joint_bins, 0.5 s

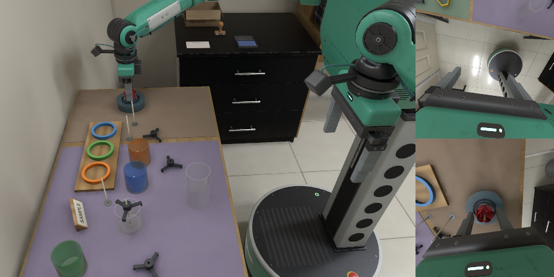R joints 85 25 -100 65 -89 77 -140, 736 -186 905, 1 0 -100, 0 -100 0, 52. L joints 112 91 -80 137 -66 111 -129, 315 398 1167, 0 0 -100, 0 -100 0, 110. Torso joints 667. Camera 601 789 1549, -10 -74 -66, -99 10 4

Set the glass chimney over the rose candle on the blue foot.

143 129 133 140 133 144 140 133 128 128 128 128 128 128 128 255 128
